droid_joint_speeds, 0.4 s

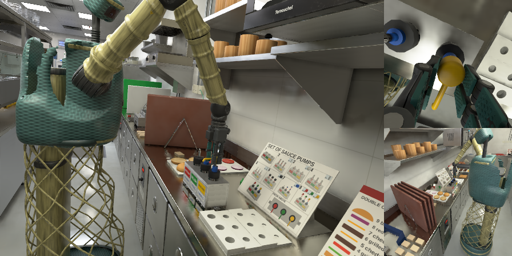R joints 144 35 3 119 -58 -35 17, 617 -386 210, 0 1 -100, 25 -97 -1, 33. Torso joints 834. Base. Camera 241 -1396 544, 24 95 -19, 97 -23 11

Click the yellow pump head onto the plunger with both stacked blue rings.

[0.06, 0.02, 0.01, 0.01, 0.02, -0.07, -0.02, 0.80, 0.001, 0.000, 0.000, 0.000]
